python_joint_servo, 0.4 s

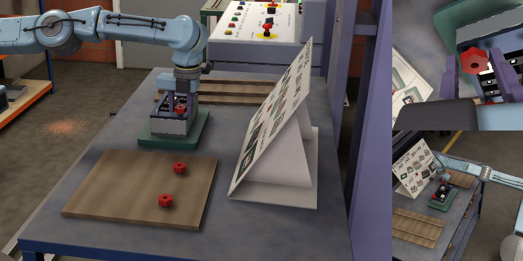R joints -8 79 -38 18 5 104 62, 790 37 101, 0 0 -100, -99 14 0, 37. Torso joints 575. Base. Camera 1025 -1158 615, -16 89 -43, 98 18 0
arm.servo_j([-0.139, 1.382, -0.665, 0.319, 0.082, 1.820, 1.084])
arm.gripper.move(0.037)
torso.move(0.575)
base.move(0.000, 0.000, 0.000)

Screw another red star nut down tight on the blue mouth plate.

arm.servo_j([-0.173, 1.324, -0.549, 0.444, 0.010, 1.725, 0.307])
